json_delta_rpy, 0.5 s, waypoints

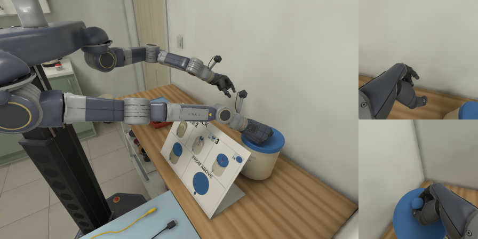R 782 90 216, 47 59 -66, 78 -62 1, 8, tips 16 31 123, 15 64 124, 6 44 63, -10 43 56, -22 42 50. L 675 317 291, 61 -33 -72, -47 -88 0, 34, tips 15 -13 125, 15 -80 126, 6 -44 74, -10 -40 66, -21 -38 59. Base. Camera 499 -521 678, -10 83 -55, 100 9 -3

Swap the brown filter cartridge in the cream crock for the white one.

{"right": {"position": {"x": 1.2, "y": -0.7, "z": 3.1}, "rotation": {"roll": 0.3, "pitch": -0.1, "yaw": 0.1}, "grip": 0.00, "thumb": {"thumb_x": 0.4, "thumb_y": 5.0, "thumb_z": -1.5}, "index": {"index_x": 1.0, "index_y": -6.4, "index_z": -1.4}, "middle": {"middle_x": 0.0, "middle_y": 0.1, "middle_z": 0.0}, "ring": {"ring_x": -0.1, "ring_y": 0.1, "ring_z": -0.1}, "little": {"little_x": 0.2, "little_y": 0.1, "little_z": 0.1}}, "left": {"position": {"x": -1.6, "y": -0.3, "z": 1.6}, "rotation": {"roll": 0.1, "pitch": -0.1, "yaw": 0.0}, "thumb": {"thumb_x": 0.1, "thumb_y": -0.1, "thumb_z": 0.0}, "index": {"index_x": 0.0, "index_y": -0.2, "index_z": 0.0}, "middle": {"middle_x": 0.0, "middle_y": 0.0, "middle_z": 0.1}, "ring": {"ring_x": 0.0, "ring_y": 0.1, "ring_z": 0.0}, "little": {"little_x": 0.7, "little_y": -0.2, "little_z": -0.4}}}
